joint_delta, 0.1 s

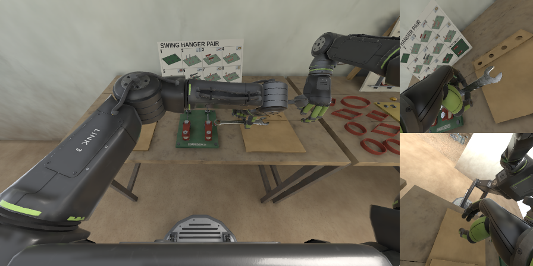R joints 116 37 -138 52 136 -116 -165, 471 -398 118, 1 1 -100, -98 19 0, 24, tips 15 27 124, 24 66 125, 6 66 125, -10 40 66, -21 39 59. L joints 97 -14 -94 76 60 -90 95, 473 -177 77, 1 1 -100, -100 -7 -1, 4, tips 18 -32 107, 19 -58 108, 6 -45 63, -10 -43 56, -22 -42 51. Torso joints 326. Base. Head 0 50. Camera 100 -4 460, 64 0 -77, 0 -100 0

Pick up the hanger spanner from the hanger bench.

R492501500504500510501499t500500500i500500500m501500500r500500500l500500499 L442497500498436497508496t502491494i500506499m500500500r500501500l500500500 T509 B500500500
